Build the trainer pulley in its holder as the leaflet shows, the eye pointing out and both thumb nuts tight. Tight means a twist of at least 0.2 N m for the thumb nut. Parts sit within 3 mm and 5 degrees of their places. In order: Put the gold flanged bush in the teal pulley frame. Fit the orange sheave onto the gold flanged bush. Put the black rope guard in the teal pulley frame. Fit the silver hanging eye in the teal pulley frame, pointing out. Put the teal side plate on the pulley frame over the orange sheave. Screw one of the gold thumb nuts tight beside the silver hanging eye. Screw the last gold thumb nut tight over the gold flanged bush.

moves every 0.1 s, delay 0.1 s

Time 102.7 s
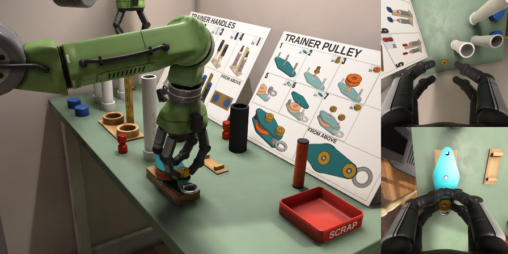C524 R499599428493599511585500553000t518495643i518504642m482517646r482483647e431536393 L453567593501600496405500468036t518526647i518474647m482474647r482526647e427522525

R500500502501521500500
hold
R498499504501503500500r500545469
Ri500468477r500544470
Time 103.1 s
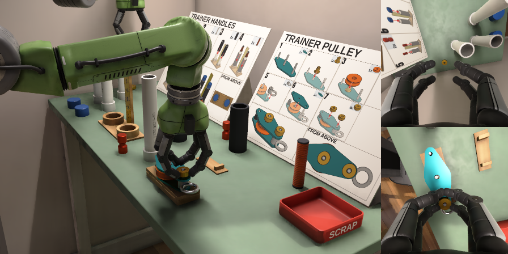C524 R500599428496599513596500528000t518495643i518504642m482516646r482485646e430537393 L453567593501600496405500468036t518526647i518474647m482474647r482526647e427522525

Rm500457471
Rt500522485
Ri500469477
Rt500520487i500471480m500459474r500541473
Rt500508495i500486491m500473486r500526486
R497498504t500489502i500509502m500497498r500502498
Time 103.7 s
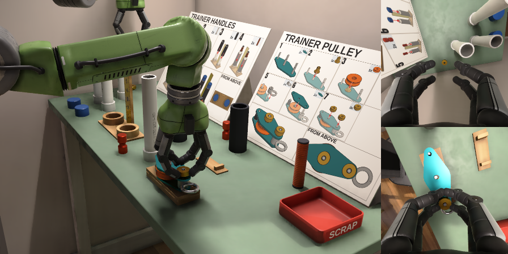C524 R500599428497599513596500528000t518495643i518504642m482516646r482485646e430537393 L453567593501600496405500468036t518526647i518474647m482474647r482526647e427522525

Rt500480503i500521504m500509500r500490500
Ri500521504m500510500r500489500
Rt500489502i500515503m500509500r500489501
R499499500m500504500r500495501
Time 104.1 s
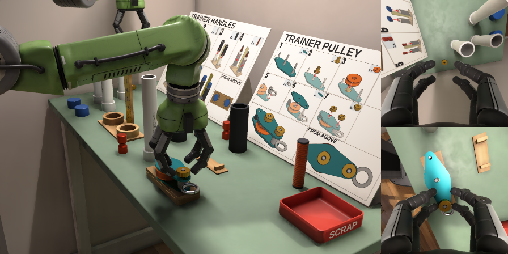C524 R499599429496599513596500528030t518476646i518522646m482525646r482476646e430537393 L453567594501600496405500468036t518526647i518474647m482474647r482526647e427522526

Rm500501500r500499500
Rm500499500r500501500
hold
Rr500501500
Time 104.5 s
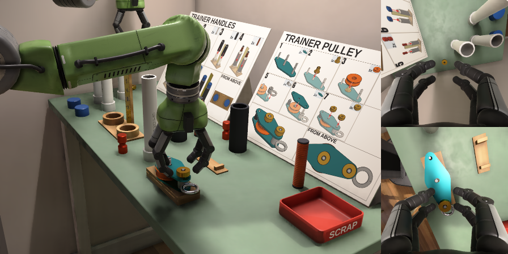C524 R499598429496599513596500528035t518474647i518526647m482527646r482473647e430537393 L453567594501600496405500468036t518526647i518474647m482474647r482526647e427522526

R499499499500494500500
R497499498500481500500
R496500497500469500500
R495500496500464501500
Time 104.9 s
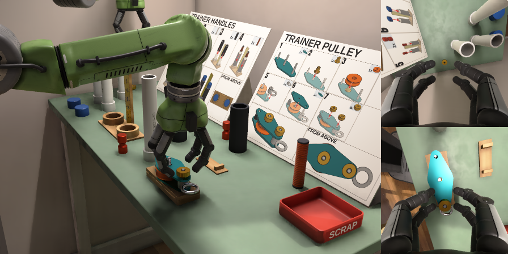C524 R499598429494599512590500544035t518474647i518526647m482527646r482474647e430537393 L453567594501600496405500468036t518526647i518474647m482474647r482526647e427522525

R497500497500468501500
R498500498500482500500
R499500498500494500500
hold
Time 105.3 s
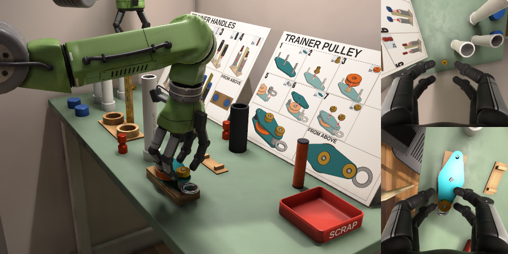C524 R498599428490599509568500573035t518474647i518526647m482527646r482474647e432536394 L453567594501600496405500468036t518526647i518474647m482474647r482526647e427522525

R499499499
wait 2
R499501500t500501500i500498500m500499500r500502500
R499502500t500507500i500493500m500493500r500507500
Rt500512500i500488500m500489500r500512500
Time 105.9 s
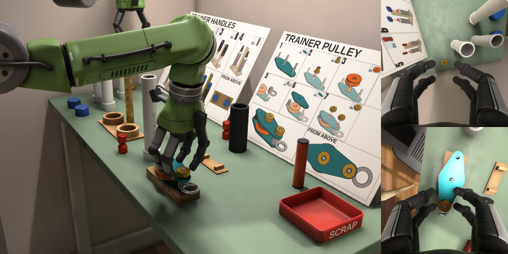C524 R497599428489599509568500573034t518475647i518525647m482526646r482475647e432536394 L453567594501600496405500468036t518526647i518474647m482474647r482526647e427522525

Rt500512500i500488500m500489500r500512500
Rt500505500i500495500m500489500r500507500
Rt500504500i500495500m500501500r500499499
Rt500507497i500489495m500487495r500515494
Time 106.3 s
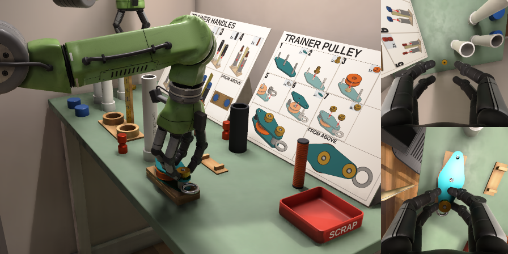C524 R497599428490599509568500573011t518487647i518514647m482519648r482481648e432536394 L453567594501600496405500468036t518526647i518474647m482474647r482526647e427522525

Rt500518490i500473485m500470484r500532484
Rt500527483i500463473m500456472r500545472
Rt500525484i500467475m500454469r500547468
Rt500524484i500467475m500454468r500547467
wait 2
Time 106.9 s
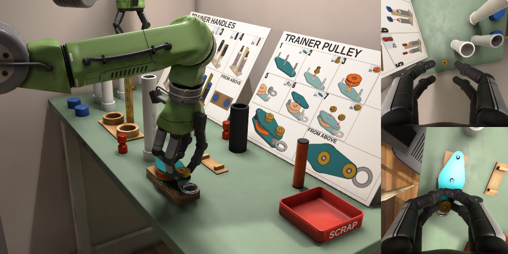C524 R497599428489599509568501573000t518495643i518504642m482518646r482483646e432536394 L453567594501600496405500468036t518526647i518474647m482474647r482526647e427522525

R500499500500501499500
R500499500500509499500t501524484
R501499501500518500500
R502499501501522500500
R502499501501522499500m500454469
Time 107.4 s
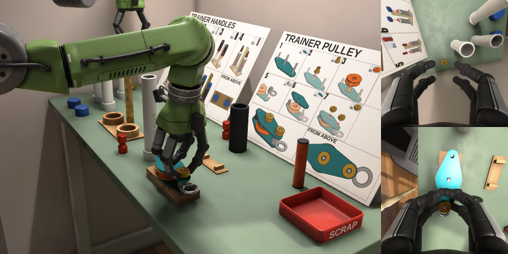C524 R498599429491599511579501561000t519495643i518504642m482518646r482483646e432536393 L453567593501600496405500468036t518526647i518474647m482474647r482526647e427522525

R502499501500517499500
R500499502500512500500
R499499502500509500500
R499499503501508500500
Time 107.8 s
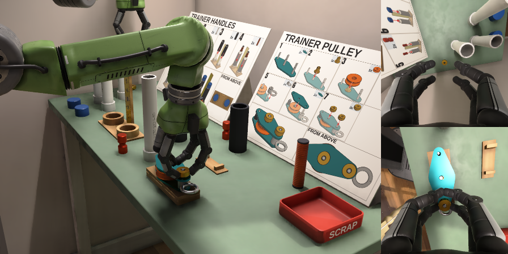C524 R499599428494599512591500542000t519495643i518504642m482517646r482483646e431537393 L453567593501600496405500468036t518526647i518474647m482474647r482526647e427522525

R499499503501507500500
R499499500500499500500
hold
Rr500546468
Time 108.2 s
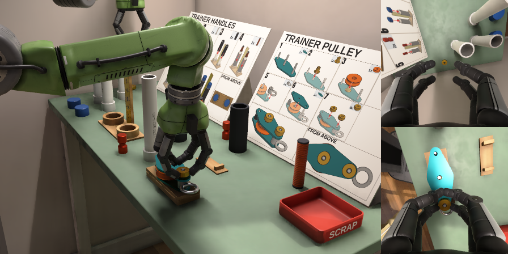C524 R499599428495599512592500539000t519495643i518504642m482517646r482484646e430537393 L453567593501600496405500468036t518526647i518474647m482474647r482526647e427522525

hold
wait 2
Rt500519487i500472480m500460474r500541473
Rt500503497i500492495m500478490r500522489
R499498501t500485502i500515503m500501499r500498499
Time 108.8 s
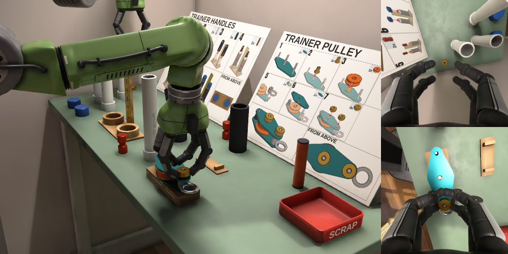C524 R499599428495599512592500540000t519494643i518504642m482517646r482483646e431537393 L453567593501600496405500468036t518526647i518474647m482474647r482526647e427522526

Rt500480504i500522505m500509501r500491501
Ri500521505m500510500r500490500
Rm500509501r500491501
Rm500503500r500496500
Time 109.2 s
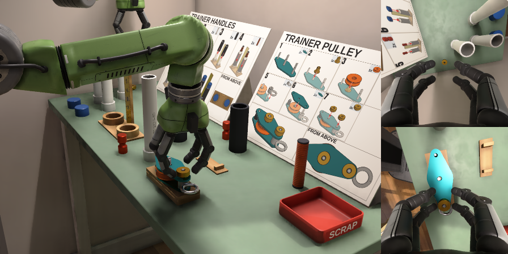C524 R499599429495599512592500539032t519475647i518523646m482525646r482475647e431537393 L453567594501600496405500468036t518526647i518474647m482474647r482526647e427522526

Rr500501500
Rm500499500r500502500
R499499499
R499497499 L499501500
R500488498 L501508505501497500500
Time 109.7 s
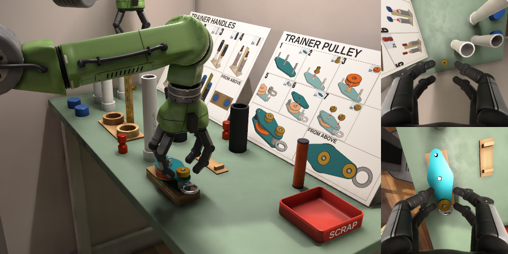C524 R499598429495599512592500539036t519474647i518525646m482526646r482474647e431537393 L453567594501600496405500468036t518526647i518474647m482474647r482526647e427522525

R504477496 L503517509502495501500
R516468488499500499500 L503525511503494501500
R528466479498500499500 L502531510503495501500
R540470472497500499500 L501533506503496500500
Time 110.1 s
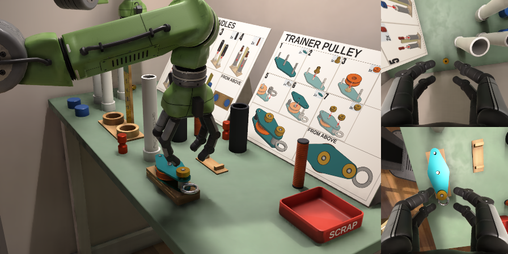C524 R503589426496599512592499539036t519474647i518526647m482526646r482474647e432536393 L454575598500600498408499462036t518526647i518474647m482474647r482526647e428524527

R546476468496500499500 L499534501
R550481469494500498500 L496534498
R551484470493500497500 L494534498
R546486473494500498500 L493531497
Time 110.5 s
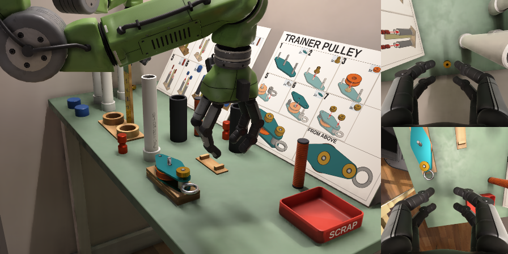C524 R523580414498600506592500540036t519474647i518526647m482526646r482474647e447532395 L454590599500600499409500459036t518526647i518474647m482474647r482526647e428527527

R539488476496500498500 L494526497
R528492482497500498500 L496516498
R518496487 L497507499
R508498493
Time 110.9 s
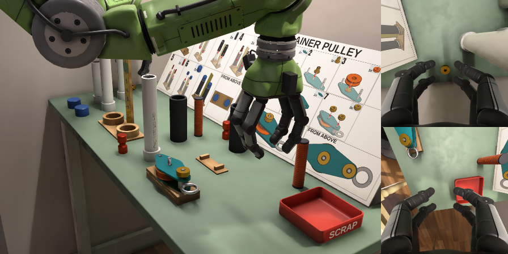C524 R538576405500600500592500539036t519474647i518526647m482526646r482474647e462527396 L452599598500600500409500460036t518526647i518474647m482474647r482526647e427528526

hold
hold
hold
L499508499
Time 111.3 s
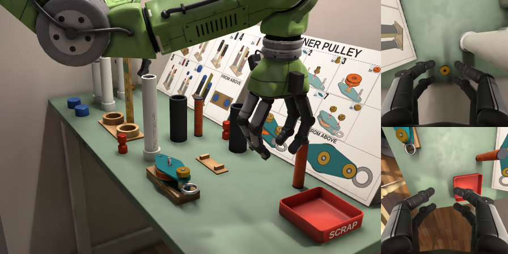C524 R539575404500600500592500539036t519474647i518526647m482526646r482474647e463526395 L452599598500600500409500460036t518526647i518474647m482474647r482526647e427528526

L498517499
L498523499
L498522499
L498517499
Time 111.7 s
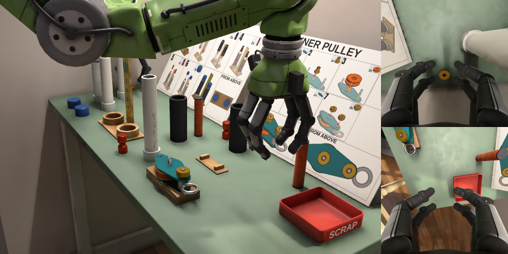C524 R539575404500600500592500539036t519474647i518526647m482526646r482474647e463526395 L452607598500600500409500460036t518526647i518474647m482474647r482526647e427528527

L499510499
L499504499
hold
L499499499
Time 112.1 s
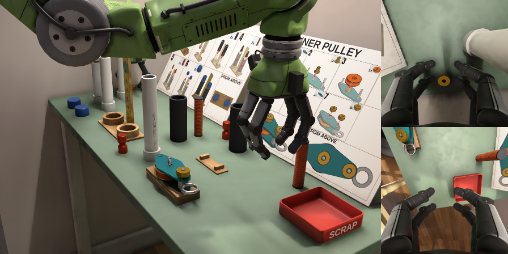C524 R539575404500600500592500539036t519474647i518526647m482526646r482474647e463526395 L451611598500600500409500459036t518526647i518474647m482474647r482526647e427528528

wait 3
Lt500494500i500505500m500506500r500494500
L499500500
Lt500494500i500505500
Lt500496500i500505500m500505500r500495500
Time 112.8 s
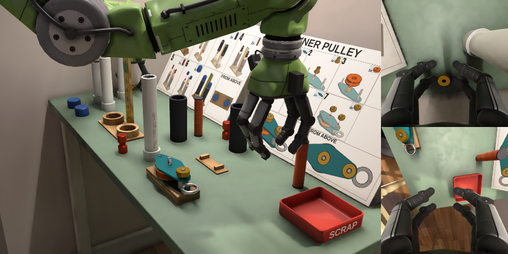C524 R539575404500600500592500539036t519474647i518526647m482526646r482474647e463526395 L451611598500600500409500460028t518521647i518477647m482477647r482522647e427528528

Lt500496499i500505499m500506499r500495499
Lt500495498i500506498m500508497r500493497
Lt500499500i500501500m500503499r500498499
L500497499t500501501r500498500
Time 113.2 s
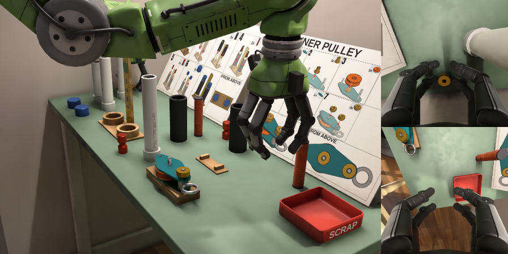C524 R539575404500600500592500539036t519474647i518526647m482526646r482474647e463526395 L451612598500600500409500460017t518516646i518483646m482480647r482519647e427528528

L502490500500504500500m500503500r500497500
L506481500500510500500r500496500
L521473497500519500500r500495499
L536469491500526500500m500504499
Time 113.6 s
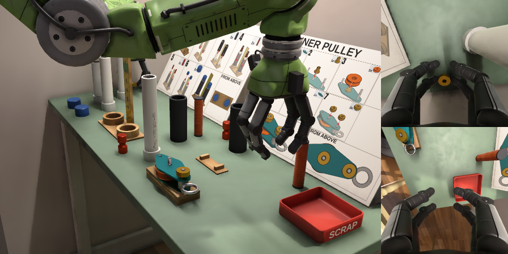C524 R539575404500600500592500539036t519474647i518526647m482526646r482474647e463526395 L453608599500600500406500465019t518517647i518483646m482480647r482520647e427528527

L546469480500526500500m500505499r500495499
L547473467500522501500r500495498
L544477457500518500500m500506498r500494498
L540479450499515500500
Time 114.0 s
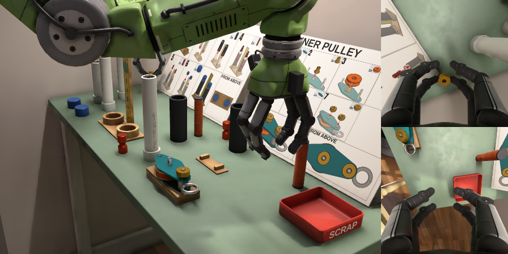C524 R539575404500600500592500539036t519474647i518526647m482526646r482474647e463526395 L470596591500600501400500499019t518517647i518483646m482480647r482519647e433528523

R499499498 L535481446499512500500
L532482444499510500500m500507498r500494498
L529484441499508500500
L527485440499507500500r500493498
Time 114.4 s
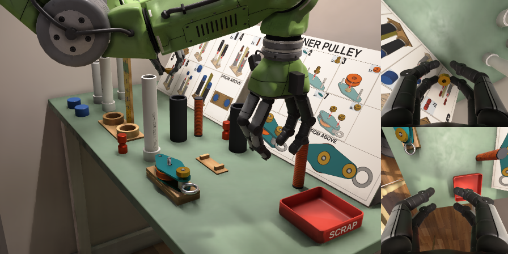C524 R539575404500600500592500539036t519474647i518526647m482526646r482474647e463526395 L485588570499600501402499518019t518517647i518483646m482481647r482519647e434530512

L524486439499507500500m500508498
L523486438499507499500m500508497
L521487437499507499500r500492497
L520488437499507500500m500508497
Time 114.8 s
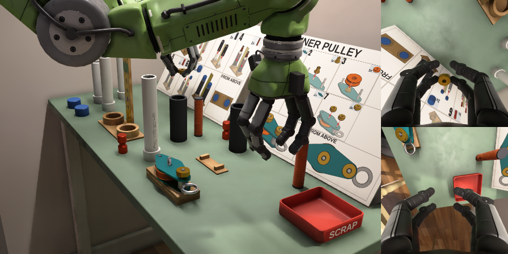C524 R539576404500600500592500539036t519474647i518526647m482526646r482474647e463526395 L496582546500600501404499528019t518517647i518483646m482481647r482519647e433531502

L518490436499506500500m500508497
L517490436499506500500m500509497
L514492435499507500500r500491497
L512493434499507500500
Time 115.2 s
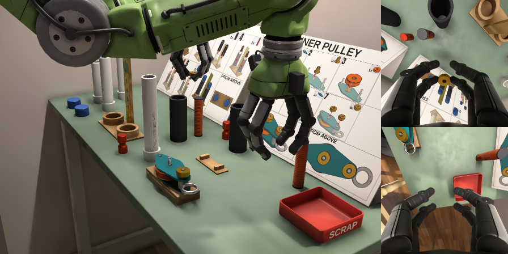C524 R539575404500600500592500539036t519474647i518526647m482526646r482474647e463526395 L504578520500600501407499537019t518517647i518483646m482481647r482519647e433532496

L509494434498507500500
L506495434498507500500m500510497
L502498433499508500500r500490497
L498501433499509500500
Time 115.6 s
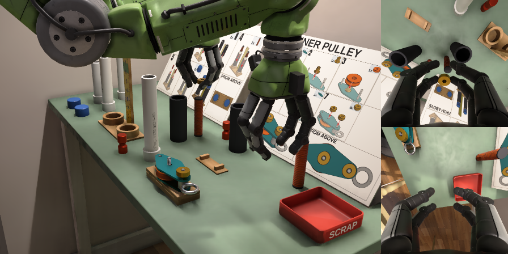C524 R539575404500600500592500539036t519474647i518526647m482526646r482474647e463526395 L509575493499600501412499547019t518517647i518483646m482481647r482519647e434531490

L492505434499509500500
L486509436499510499500m500511497r500489497
L480513438499511499500
L475516441499512500500
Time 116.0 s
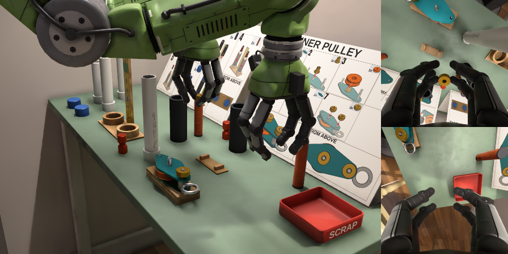C524 R539576404500600500592500539036t519474647i518526647m482526646r482474647e463526395 L507577466500600501419499558019t518517647i518483646m482481647r482519647e434532484

L471521445499512500500
L469524450499512500500
L471525461499511500500m500512496r500488496
L476524473498510500500
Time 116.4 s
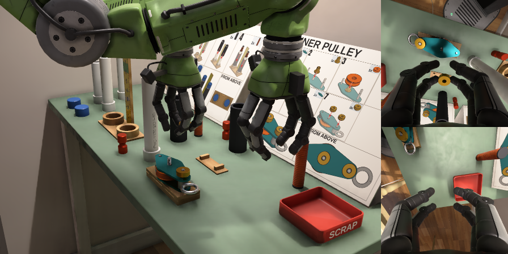C524 R539576404500600500592500539036t519474647i518526647m482526646r482474647e463526395 L496585443500600501430499572019t518517647i518483646m482481647r482519647e430534480

L485519486498507500500
L493512494499504500500
L498505499499502500500
Lm500513495r500487495
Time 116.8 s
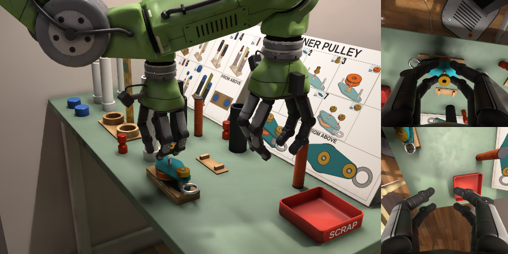C524 R539575404500600500592500539036t519474647i518526647m482526646r482474647e463526395 L490593435500600501438499579019t518517647i518483646m482481647r482519647e427535480

hold
L499499500
Lr500487495
hold
Lm500513495r500486495
L498502500501500498500
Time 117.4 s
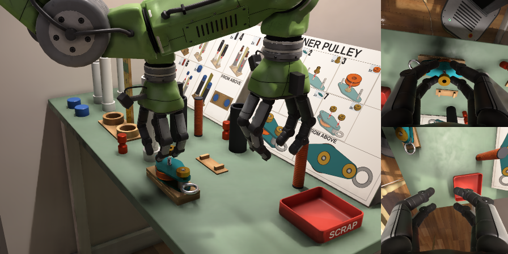C524 R539576404500600500592500539036t519474647i518526647m482526646r482474647e463526395 L489594435500600500439500579019t518517647i518483646m482481647r482519647e427536480

L497504499502500497500m500514495
L497505499502500498500
L499505500
L499505500
